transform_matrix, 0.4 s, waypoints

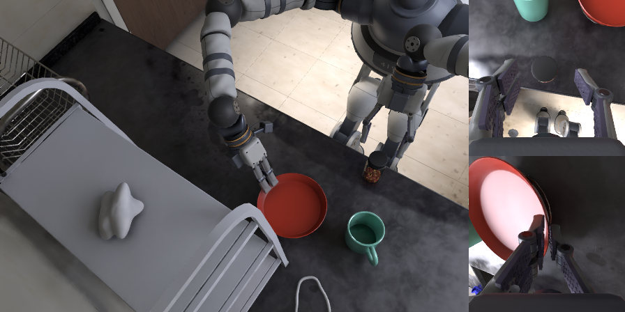R 529 -89 821, 8 48 -88, -15 -86 -48, 6. L 330 101 906, 50 9 -86, 17 -99 0, 72. Camera 819 188 1709, -30 -38 -87, -60 79 -14
right matrix: 0.985 -0.155 0.081 0.529 -0.174 -0.862 0.475 -0.089 -0.004 -0.482 -0.876 0.821; gripper: 0.006
left matrix: 0.851 0.168 0.497 0.330 0.144 -0.986 0.086 0.101 0.505 -0.001 -0.863 0.906; gripper: 0.072

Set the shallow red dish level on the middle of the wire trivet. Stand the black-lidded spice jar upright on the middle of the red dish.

right matrix: 0.985 -0.154 0.084 0.530 -0.175 -0.861 0.478 -0.089 -0.001 -0.485 -0.874 0.819; gripper: 0.000
left matrix: 0.855 0.170 0.490 0.324 0.145 -0.985 0.090 0.103 0.498 -0.006 -0.867 0.903
